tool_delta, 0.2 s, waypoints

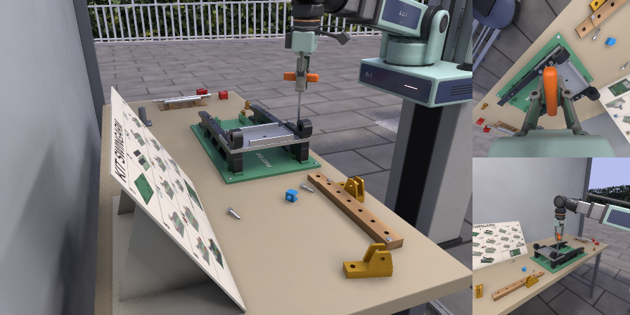R 165 221 908, -2 100 1, -36 0 -93, 16. Base. Camera 1237, -1 43 91, 100 3 0

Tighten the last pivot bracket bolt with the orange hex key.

R499499501500500467484 B500500500
